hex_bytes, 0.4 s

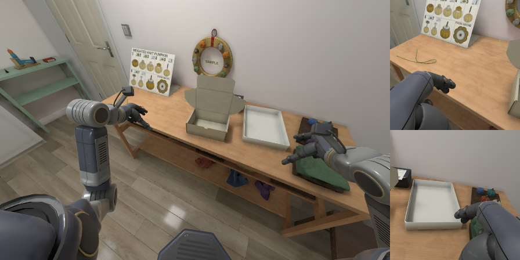R 331 358 261, -23 89 39, 68 -14 72, 96, tips 15 -12 123, 23 106 124, 6 106 125, -10 39 69, -22 39 61. L -208 372 426, 49 83 26, 44 2 -90, 96, tips 15 12 123, 23 -106 124, 6 -106 125, -10 -40 66, -21 -39 60. Base. Camera 1399, 0 71 70, 100 0 0

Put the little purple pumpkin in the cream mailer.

7F68258178037FE7FF00080080080080080080080080080080180D7EE8087F87ED81A7F281D7FD8007FE000800800800800800800800800800800800800800800800BAD5AD87B
